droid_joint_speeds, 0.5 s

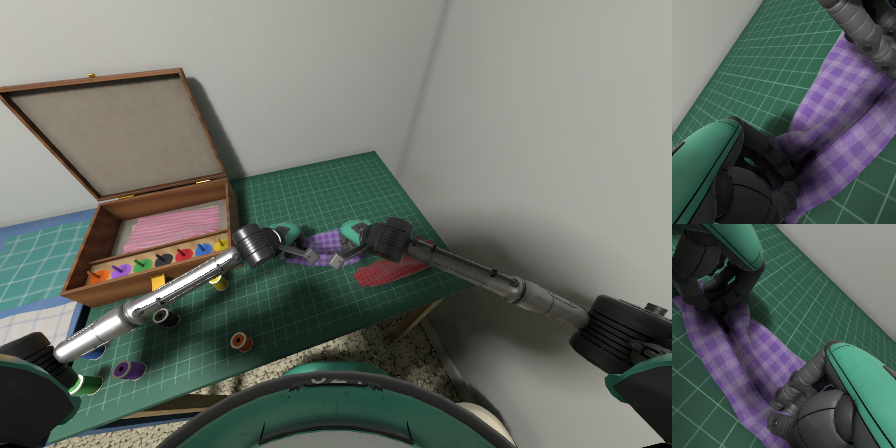R joints 35 40 -63 117 21 -64 44, 416 -35 34, 2 3 -100, 89 45 3, 0, tips 15 38 125, 21 52 126, 4 50 125, -12 47 122, -28 49 109. L joints 22 43 -50 118 14 -67 46, 425 115 14, 1 3 -100, -97 22 0, 2, tips 17 -44 120, 20 -59 124, 4 -62 124, -13 -62 122, -28 -63 109. Torso joints 301. Base. Head 0 48. Camera 108 0 549, 61 0 -79, 0 -100 0

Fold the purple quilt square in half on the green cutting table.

[0.00, 0.00, 0.00, 0.00, 0.00, 0.00, 0.00, 1.00, 0.000, 0.000, 0.000, 0.000, 0.000, 0.000, 0.000, 0.000, 0.000, 0.000, 0.000, 0.000, 0.000, 0.000, 0.000, -0.05, 0.03, 0.01, 0.03, -0.04, 0.05, 0.03, 1.00, 0.000, 0.003, 0.004, 0.000, 0.002, -0.001, 0.000, 0.004, -0.003, 0.000, 0.006, 0.000, -0.002, 0.007, 0.000, 0.000, 0.000, 0.000, 0.000, 0.00, 0.00]
